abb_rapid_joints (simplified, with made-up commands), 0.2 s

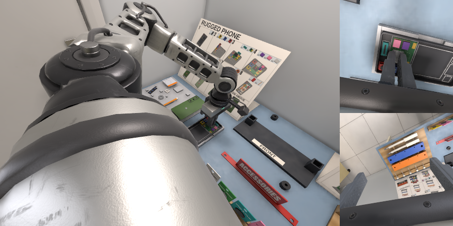R joints 0 130 43 98 -38 115 -143, 273 -297 521, 0 0 -100, 0 100 0, 110. L joints 82 71 -110 111 77 -65 146, 368 332 34, 0 0 -100, -98 -22 0, 7. Torso joints 416. Base. Head 66 49. Camera 71 71 506, 26 60 -76, 92 -40 0
T_ROB_R: MoveAbsJ [0.5,130.4,42.8,98.3,-37.6,115.0,-142.9], v10, fine, tool0;
T_ROB_R: g_MoveTo 110.0;
T_ROB_L: MoveAbsJ [82.2,70.6,-110.4,110.6,76.7,-65.0,146.2], v10, fine, tool0;
T_ROB_L: g_MoveTo 6.5;
Set_torso [416.4];
Set_base [0.0,0.0,0.0];
Set_head [66.4,49.1];

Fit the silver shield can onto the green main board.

T_ROB_R: MoveAbsJ [0.4,130.5,42.8,98.3,-37.6,115.0,-142.9], v10, fine, tool0;
T_ROB_L: MoveAbsJ [82.0,70.5,-110.5,110.4,76.7,-64.7,146.1], v10, fine, tool0;
T_ROB_L: g_MoveTo 8.3;
Set_head [66.2,49.1];
